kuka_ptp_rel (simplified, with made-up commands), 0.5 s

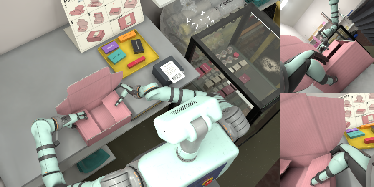R joints 34 30 -47 101 37 -47 109, 494 18 913, 4 85 -53, 98 -15 -15, 79, tips 17 -10 103, 16 80 107, 3 83 105. L joints 24 40 -10 86 130 -96 -45, 449 217 915, 4 -42 -91, -7 90 -42, 51, tips 13 -11 104, 17 -75 106, 3 -73 105. Torso joints 300. Base. Camera -184 380 2340, 39 -30 -87, -50 -86 7

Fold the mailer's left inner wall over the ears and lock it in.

R: PTP_REL {A1 -0.02, A2 -0.02, A3 0.01, A4 0.05, A5 -0.04, A6 -0.06, A7 0.03}
R: GRIP(64.8)
L: PTP_REL {A1 2.61, A2 3.05, A3 -5.25, A4 4.47, A5 -9.53, A6 0.72, A7 7.48}
L: GRIP(24.8)
L: SET_thumb({thumb_x -0.1, thumb_y -9.2, thumb_z -1.0})
L: SET_index({index_x 0.1, index_y 9.0, index_z -0.7})
L: SET_middle({middle_x 0.0, middle_y 9.9, middle_z 0.6})
